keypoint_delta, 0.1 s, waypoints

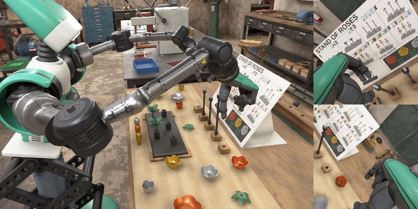R 204 332 623, 1 100 0, 84 -1 54, 35, tips 15 12 125, 15 81 125, 6 43 74, -10 40 66, -22 39 59. L 196 385 1022, 1 100 0, -99 1 -14, 26, tips 15 -26 124, 23 -67 125, 6 -67 125, -10 -40 66, -22 -39 60. Base. Camera 598, -2 44 90, 100 4 0

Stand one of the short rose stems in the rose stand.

R500500500504500503496500497t500500500i500500500m500500500l500500500 L501535500495500499504500501t500500500i500500500m500500500r501500500l501500499 B500500500
